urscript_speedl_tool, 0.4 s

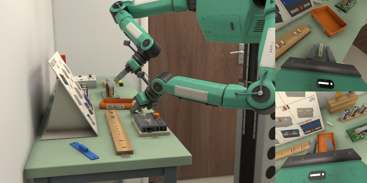R -95 253 1463, -74 67 1, 1 -1 100, 30. L -9 368 1357, -50 66 56, 74 -1 68, 34. Base. Camera 388, 0 21 98, 100 1 0

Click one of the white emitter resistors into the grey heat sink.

speedl(in_tool([0.000, 0.000, 0.000, 0.00, 0.00, 0.00]), a=5) # right
rq_move(185) # right
speedl(in_tool([0.000, 0.000, 0.001, 0.00, 0.00, 0.00]), a=5) # left
rq_move(255) # left
set_base([0.000, 0.000, 0.000])
